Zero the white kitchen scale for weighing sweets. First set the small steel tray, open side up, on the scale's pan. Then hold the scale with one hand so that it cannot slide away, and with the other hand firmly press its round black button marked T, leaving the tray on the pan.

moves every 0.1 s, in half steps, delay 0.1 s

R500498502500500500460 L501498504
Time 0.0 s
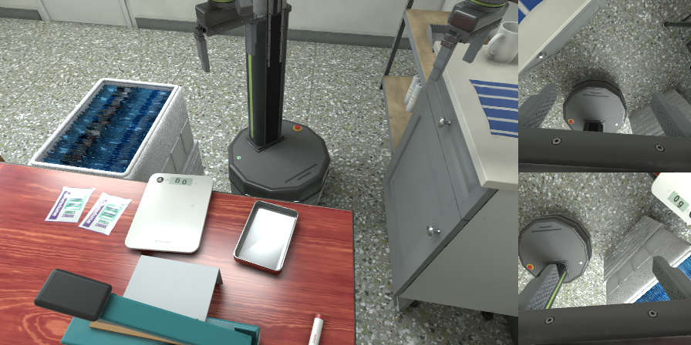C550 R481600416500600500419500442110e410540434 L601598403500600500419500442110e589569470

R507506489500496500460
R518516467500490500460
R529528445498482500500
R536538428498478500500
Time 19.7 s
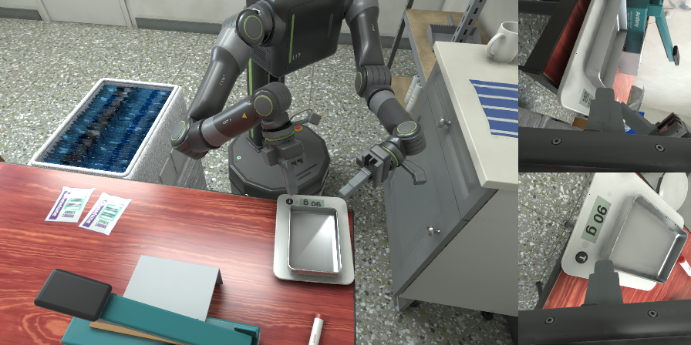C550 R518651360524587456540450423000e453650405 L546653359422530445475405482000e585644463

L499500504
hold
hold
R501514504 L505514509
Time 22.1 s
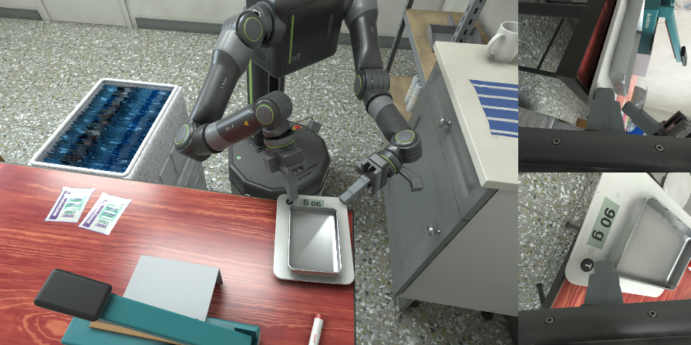C550 R519655359524587457539451422000e456654406 L548661361423530444475405483000e585648464

R565488459524514481540 L517468518502500500540
R571500458525516480540 L532446526500500500540
R571500458525516480540 L544438536500500500540
R572500455525516478531 L550438541500500500540
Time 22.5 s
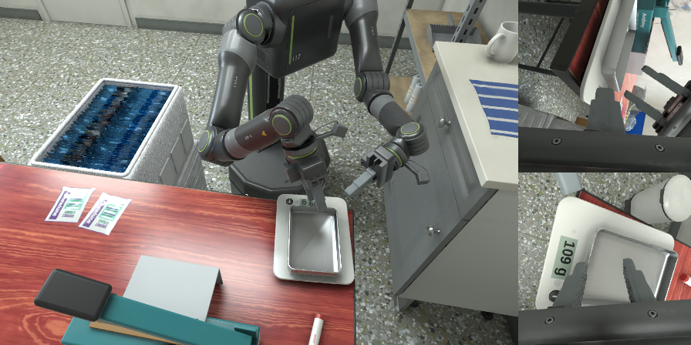C550 R533650350532590470524462411049e473651399 L552655363423531444475405482000e587651466

R572502455523518479500 L553440543500502500540
R570504456524518481500 L553440543500502500540
R565506459525516480500 L550444539498500500540
R550516471525516478500 L541454533498500500540
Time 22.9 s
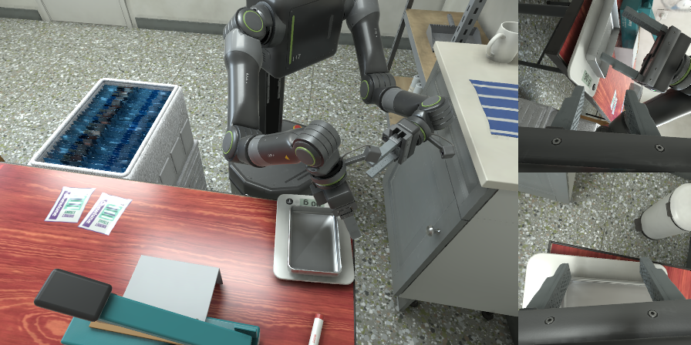C550 R549651339543589484508478403080e489645396 L564642372423531445475405482053e593654469

R534528483523518479500 L528466524500502500540
R519534493518514483500 L512480514500502500528
R508528501512510488500
R502516502507506493500
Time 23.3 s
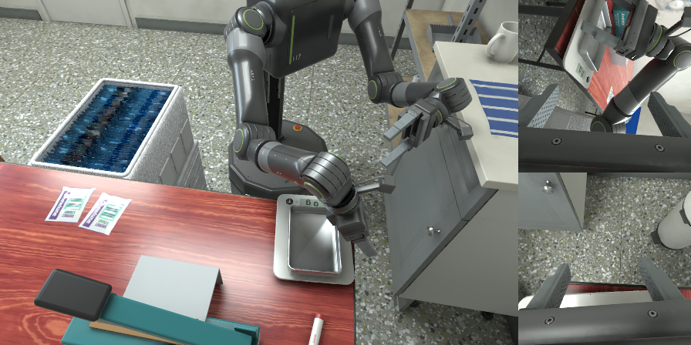C550 R558657335555583494495496400080e494643395 L570634377423531445474405482110e599654469

R500502502
hold
hold
L500498502
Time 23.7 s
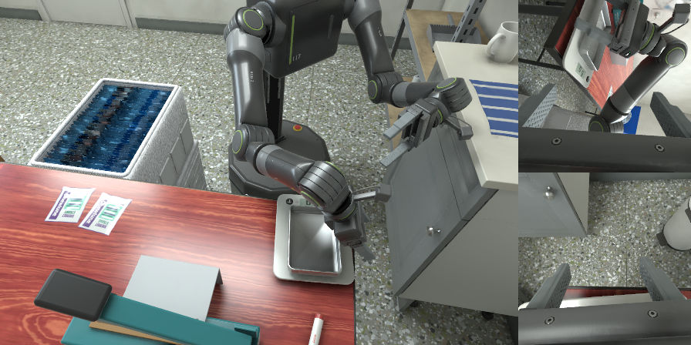C550 R558659335557582495492500400080e494644395 L570634377423531445475405482110e599654469

hold
R496510503
R490530503
R480534503
R468518504
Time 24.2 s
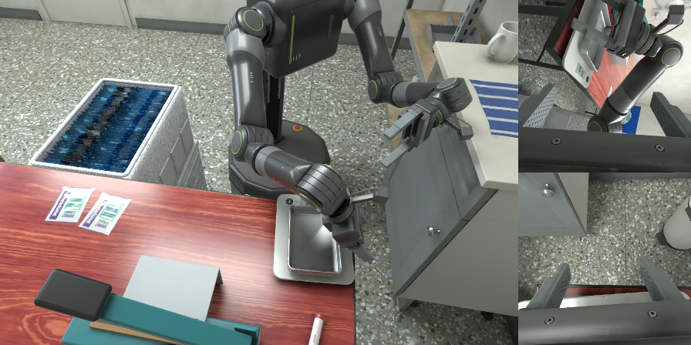C550 R557662335557582495492500400080e492646396 L570634377423531445475405482110e599654469

R455504510 L501498504
R441498514
R425500515
R415500516
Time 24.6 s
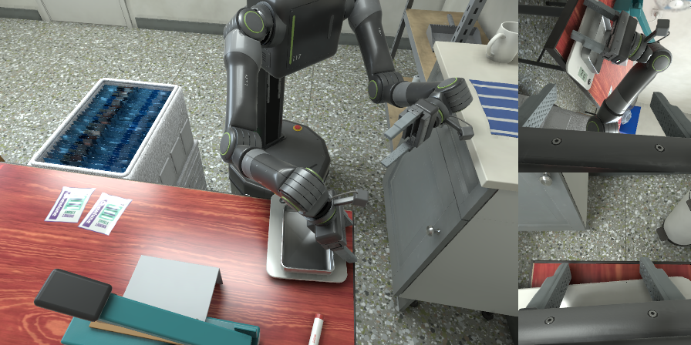C550 R548665336557582495492499400080e483649397 L571634377423531445475405482110e599654469

R410500519
R408500519
R408502519
R410502519
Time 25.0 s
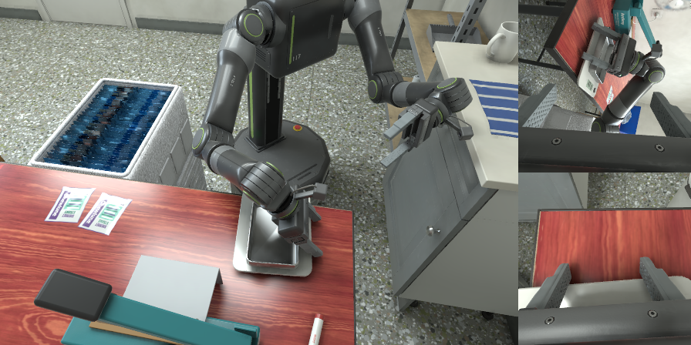C550 R529665339558582495492499400080e464650400 L570634377423531445475405482110e599654469

R408502519
R407502517
R408502519
R408502519
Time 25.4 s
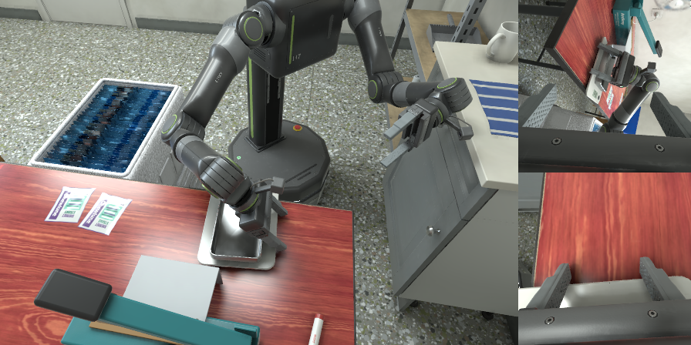C550 R510665343558581495492499400080e445645406 L570634377423531445475405482110e599654469

R408502519
R408502519
R410502519
R412502519
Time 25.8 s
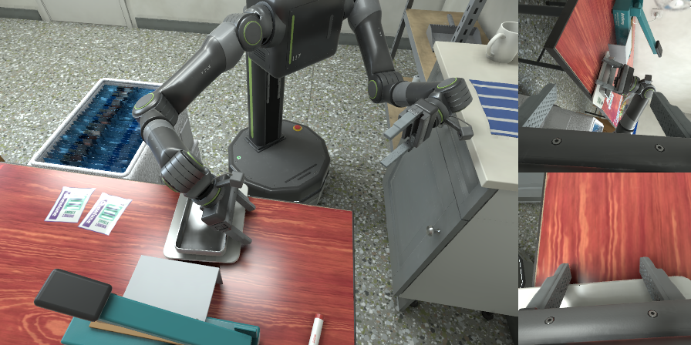C550 R491665347558581495492499400080e428634415 L570634377423531445475405482110e599654469

R418502518
R429502514
R459494510500498502530
R499478506
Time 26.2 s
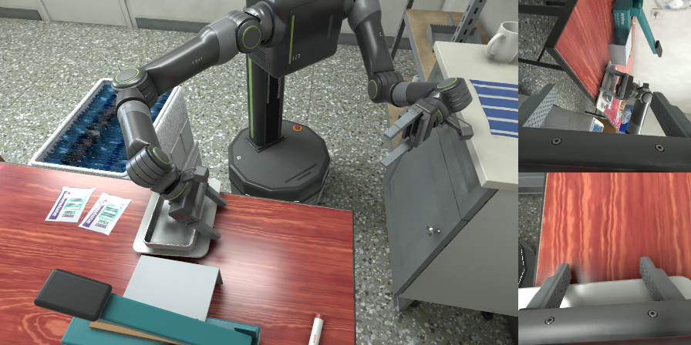C550 R474665350558581495492499400080e418621422 L570634377423531445475405482110e599654469

R523452505
R525422507
R526408514
R534412527
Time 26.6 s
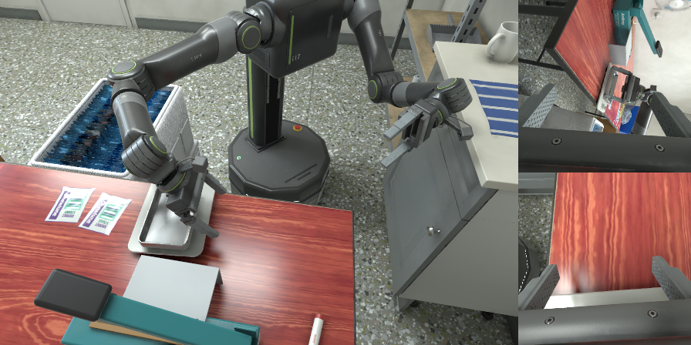C550 R476655350557582495493500400110e418616421 L570635377423531445475405482110e599654469

R535428533
R531446532
R519466524
R508486513
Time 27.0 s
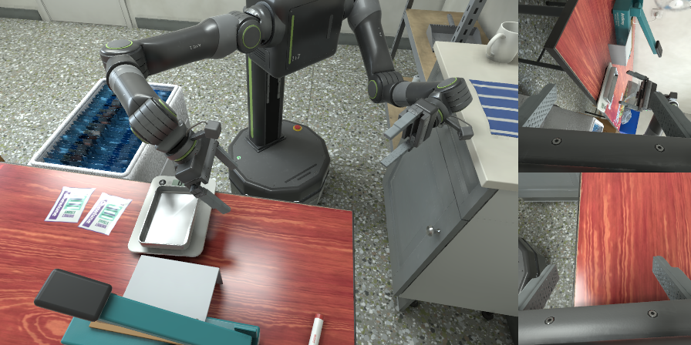C550 R484639355557582495493499400110e417602422 L570634377423531445475405482110e599654469

hold
hold
hold
hold
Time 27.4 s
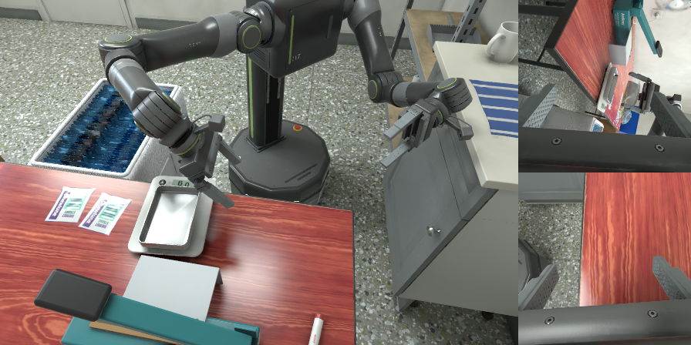C550 R485638356557582496493500400110e417601423 L570634377423531445475405482110e599654469

hold
R497496508
hold
hold
hold
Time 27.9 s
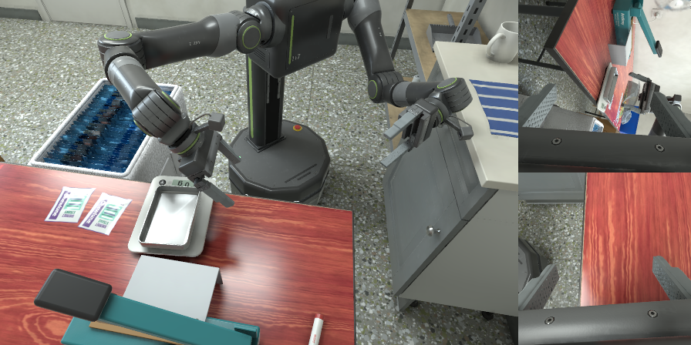C550 R485637357557582496493500400110e417599423 L570634377423531445475405482110e599654469

hold
hold
hold
hold
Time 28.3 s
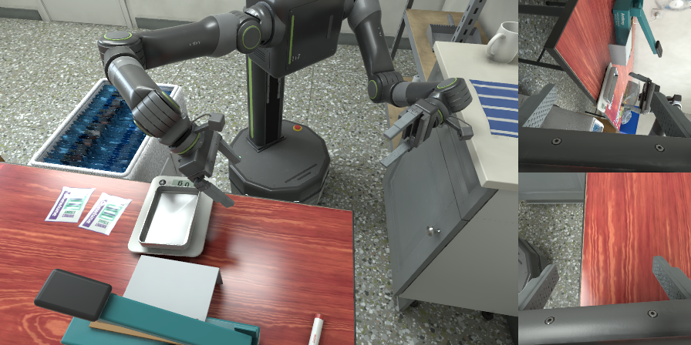C550 R485637357557582496493500400110e417599423 L570635377423531445475405482110e599654469

hold
hold
hold
hold
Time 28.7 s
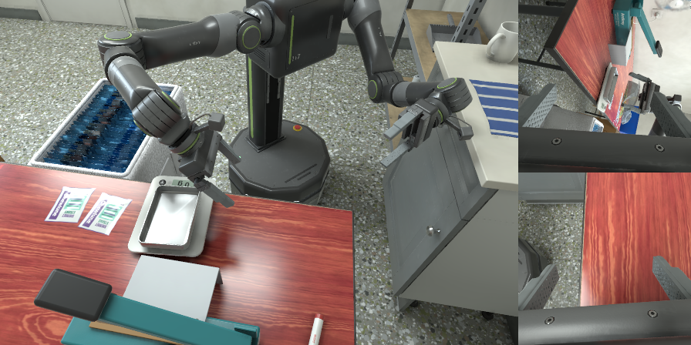C550 R485637357557582496493500400110e417599423 L570634377423531445475405482110e599654469

done
